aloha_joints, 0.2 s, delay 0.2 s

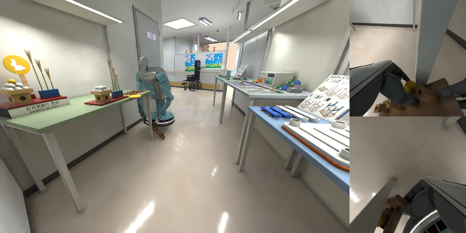R joints 46 -8 -82 31 58 -38 108, 331 85 230, -35 78 -52, 12 -51 -85, 7, tips 14 32 125, 20 53 126, 4 55 125. L joints 18 28 -74 67 120 46 1, 316 175 227, 26 -51 -82, -70 -69 20, 18, tips 15 -24 124, 15 -70 125, 6 -44 63. Torso joints 22. Base. Camera 1389 1541 1036, -70 -62 -37, -66 75 -1
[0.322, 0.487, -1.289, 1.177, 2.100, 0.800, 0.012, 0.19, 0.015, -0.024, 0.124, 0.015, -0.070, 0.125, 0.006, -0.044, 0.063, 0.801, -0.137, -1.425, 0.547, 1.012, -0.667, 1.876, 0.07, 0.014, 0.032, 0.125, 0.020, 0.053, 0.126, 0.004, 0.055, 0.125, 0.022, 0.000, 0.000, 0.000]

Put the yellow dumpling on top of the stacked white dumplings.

[0.306, 0.576, -1.311, 1.311, 2.141, 0.844, -0.020, 0.04, 0.016, -0.033, 0.122, 0.016, -0.060, 0.123, 0.006, -0.044, 0.063, 0.800, -0.125, -1.423, 0.568, 1.016, -0.671, 1.876, 0.00, 0.019, 0.067, 0.109, 0.019, 0.032, 0.116, 0.005, 0.044, 0.121, 0.021, 0.000, 0.000, 0.000]
